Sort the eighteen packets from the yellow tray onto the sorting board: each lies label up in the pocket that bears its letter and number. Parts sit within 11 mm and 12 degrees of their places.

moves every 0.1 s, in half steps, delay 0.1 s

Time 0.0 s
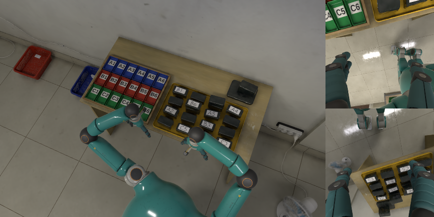C564 R518866366501600500423501564126t500425646i512574647m488574647e573829320 L443873404500600500576500435126t500575645i512426647m488426647e380851384

hold
R500496500 L500496500
R500488500e501506512 L500488498e500488498
R500476498e501506518 L500478498e497476497
R500466498e500496516 L500468500e497468497
R500458500e495486514 L500458500501500498500e500466500
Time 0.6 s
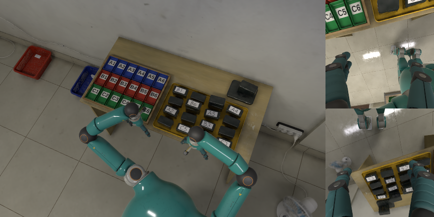C564 R518862366501600500423500564126t500425646i512574647m488574647e574830322 L443870403500600500576500435126t500575645i512426647m488426647e380848384

R498448500502500500500e490478511 L497446497503500497500e498462499
R498450499e491472506 L494444493503500497500e494460493
R500458500e493470504 L494450491503500497500e491460490
R500460500500500498500e494470501 L494452493505500497500e491462490
R500458500e492468502 L494450493505500497500e491462488
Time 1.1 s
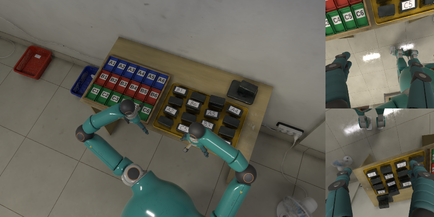C564 R518848366501600501423500564126t500425646i512574647m488574647e572823324 L442855402503600503576500435126t500575645i512426647m488426647e379838383

R500460500e496468499 L492450492505500495500e491462488
R500460498e496466499 L491448490505500495500e488462486
R500458498e495464497 L491444490507500494500e488458486
R500456500502500500500e495460495 L491440488507500494500e488456485
R498456499e492460494 L488438486507500494500e487456483
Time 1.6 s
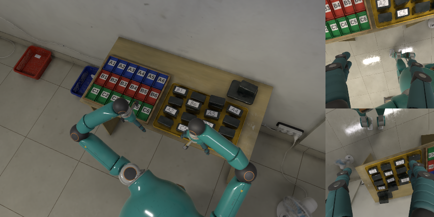C564 R517836365502600501423501564126t500425646i512574647m488574647e570814324 L439840400508599509576500435126t500575645i512426647m488426647e376827380

R498458499e492460494 L488438485507500494500e485456481
R500456500e491456490 L485432481509500494500e482454480
R500454500e491454488 L482426478512500491500e479452474
R500456498e488456486 L479426474512500491500e476456471
R500462500e488460485 L477430475512500491500e476460471
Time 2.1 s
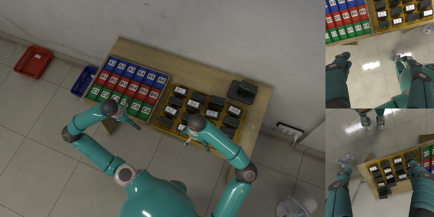C564 R517824365502600501423500564126t500425646i512574647m488574647e568802322 L435821395515597518576500435126t500575645i512426647m488426647e371814374

R502468501e488464485 L477434473512500489500e474464472
R503474503e489466480 L479444474510500491500e472466470
R503484503498500500500e489474482 L482460480507500494500e477470473
R505502505497500503500 L491482490503500497500e488486485
hold
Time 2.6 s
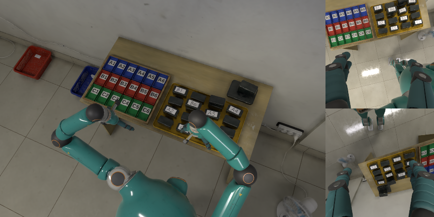C564 R517817365501600500423501564126t500425646i512574647m488574647e564792317 L430806388523594527576500435126t500575645i512426647m488426647e364804366

hold
R498492499
hold
hold
E488512
